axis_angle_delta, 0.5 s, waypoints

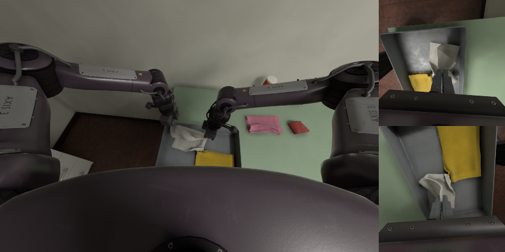R 396 -96 223, 3 10 -99, -96 28 0, 3. L 451 87 246, -3 -10 -99, 96 -28 0, 2. Base. Head 0 62. Camera 121 0 845, 47 0 -89, 0 -100 0

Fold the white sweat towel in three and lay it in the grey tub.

right position: -0.8 0.2 -0.6; rotation: 0.03 1.00 -0.01 0.6; gripper: 0.0
left position: -0.7 0.2 -0.7; rotation: 0.71 0.67 -0.23 0.1; gripper: 0.0
base: 0.0 0.0 0.0
